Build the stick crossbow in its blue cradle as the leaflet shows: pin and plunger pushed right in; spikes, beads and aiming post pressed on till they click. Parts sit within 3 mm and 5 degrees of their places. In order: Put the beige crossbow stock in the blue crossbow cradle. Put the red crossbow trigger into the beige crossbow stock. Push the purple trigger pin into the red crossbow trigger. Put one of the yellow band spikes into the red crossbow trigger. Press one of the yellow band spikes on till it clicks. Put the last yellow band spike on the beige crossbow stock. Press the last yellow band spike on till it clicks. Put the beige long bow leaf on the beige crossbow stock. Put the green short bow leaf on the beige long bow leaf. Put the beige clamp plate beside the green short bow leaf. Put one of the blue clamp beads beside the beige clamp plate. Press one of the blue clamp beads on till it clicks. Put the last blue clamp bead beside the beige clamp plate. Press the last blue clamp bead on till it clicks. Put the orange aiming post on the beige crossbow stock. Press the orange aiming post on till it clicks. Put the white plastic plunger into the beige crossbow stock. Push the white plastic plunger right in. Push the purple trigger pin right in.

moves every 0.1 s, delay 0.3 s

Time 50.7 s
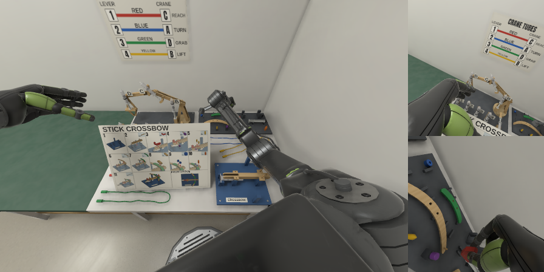C548 R540628404558582498501501600000t515536624i517555626m506545563r490543556l478542551e553601318 L422552323561562550563500422096t515512623i521394624m504394625r487393622l472396602e381582239 E476549

B504529449
B505535439
Rt503510497 B506539432
B507541427
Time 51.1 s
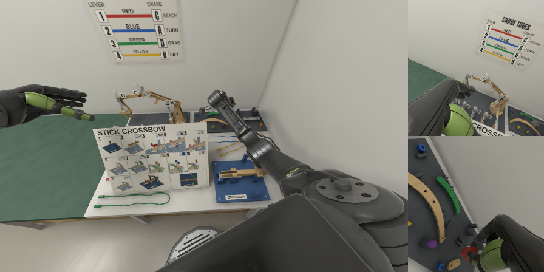C548 R539628404557582498501501600000t515536624i517555626m506545563r490543556l478542551e551601318 L421552323561562549563500422096t515512623i521394624m504394625r487393622l472396602e380582239 E476549

B507542425
B507542426
B506540430
B506536435
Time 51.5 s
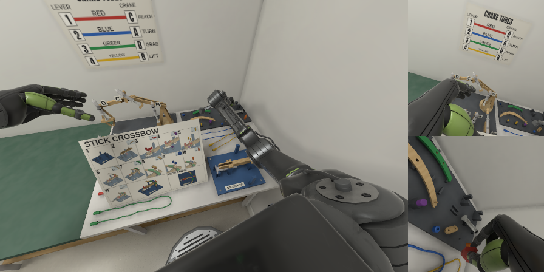C548 R540628405558582499501501600000t516536624i517555626m506545563r490543556l478542551e552601318 L422552323561562550563500422096t515512623i521394624m504394625r487393622l472396602e381582239 E476549

B505531444
B504526454
B502519466
B501511480
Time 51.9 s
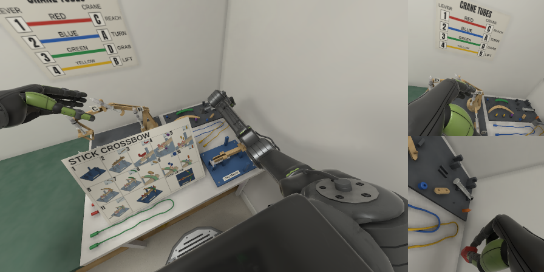C548 R540628405558582499501501600000t516536624i517555626m506545563r490543556l478542551e553601318 L422552323561562550563500422096t515512623i521394624m504394625r487393622l472396602e381582240 E476549

hold
hold
hold
hold
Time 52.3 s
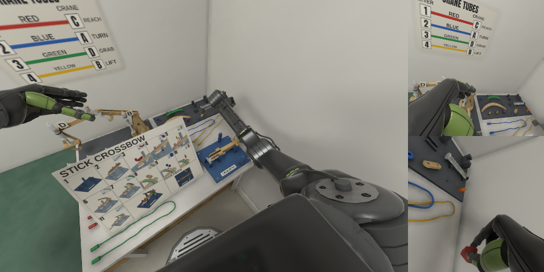C548 R541628404558582499501501600000t516536624i517555626m506545563r490543556l478542551e554601318 L422552323561562549563500422096t515512623i521394624m504394625r487393622l472396602e382582239 E476549

hold
R497494492500498500500
R494489485500496500500
R489484473500493501500
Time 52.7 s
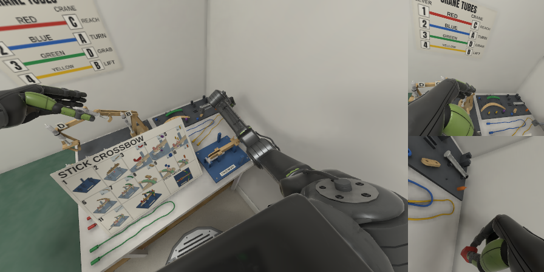C548 R540628404557582498501501600000t516536624i517555626m506545563r490543556l478542551e552601318 L422552323561562550563500422096t515512623i521394624m504394625r487393622l472396602e380582239 E476549

R484482462500491501500
R481483455500489501500
R479485452500488501500
R478488450500489501500
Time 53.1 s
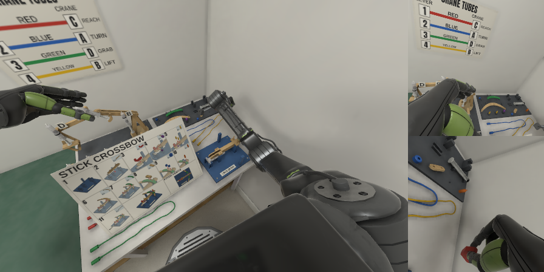C548 R537624398557582502495501600000t516536624i517555626m506545563r490543556l478542551e556604315 L422552323561562550563500422096t515512623i521394624m504394625r487393622l472396602e381582239 E476549

R477490450500489500500
R477491450499488500500
R478492450499488500500
R478494450500489500500e499508489
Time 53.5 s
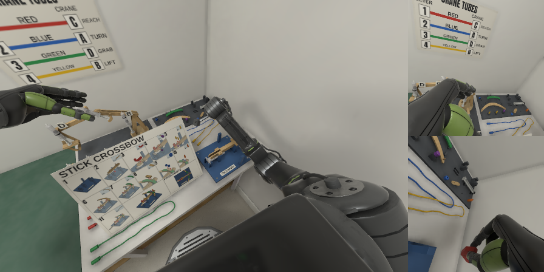C548 R528618379554583513478500597000t516536624i517555626m506545563r490543556l478542551e560611308 L422552323561562550563500422096t515512623i521394624m504394625r487393622l472396602e381582239 E476549

R478497450500489500500
R478501451500489500500
R479505455499489500500
R484511465499491500500
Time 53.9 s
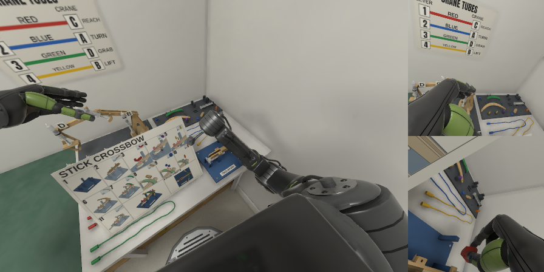C548 R518615358551583523461499592000t516536624i517555626m506545563r490543556l478542551e561615302 L422552323561562550563500422096t515512623i521394624m504394625r487393622l472396602e381582239 E476549

R490516477500494500500
R496515489
R500510496
R500505499
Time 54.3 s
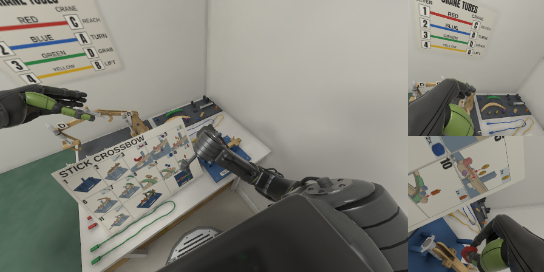C548 R509617340547583530447499585000t516536624i517555626m506545563r490543556l478542551e560619295 L422552323561562550563500422096t515512623i521394624m504394625r487393622l472396602e381582240 E476549

hold
hold
hold
hold
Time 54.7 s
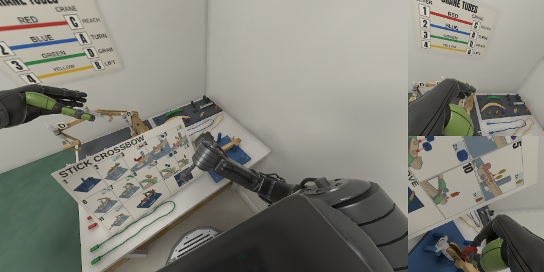C548 R508622337547583532445499583000t516536624i517555626m506545563r490543556l478542551e562621292 L422552323561562550563500422096t515512623i521394624m504394625r487393622l472396602e381582239 E476549

hold
R502499500 L502499499
hold
L502498499
R501499500
hold
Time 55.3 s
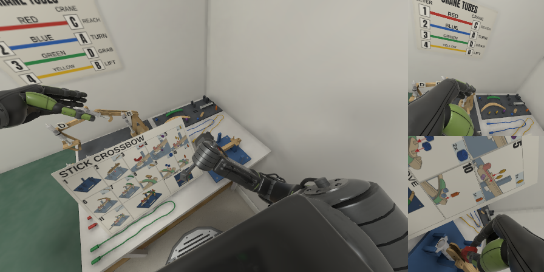C548 R508622337547583531445499583000t516536624i517555626m506545563r490543556l478542551e562621292 L422552323561562550563500422096t515512623i521394624m504394625r487393622l472396602e381582239 E476549

R501500500
R500502500499500498500
R500505500499500497500
R500503500499501498500
R500501499
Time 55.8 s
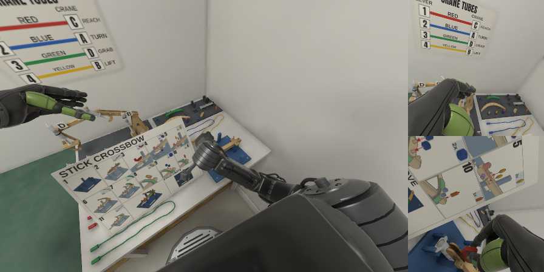C548 R508622337546583531445499583000t516536624i517555626m506545563r490543556l478542551e562621292 L422552323561562550563500422096t515512623i521394624m504394625r487393622l472396602e381582240 E476549

R500499499500500500500
hold
hold
R502499497504500503500
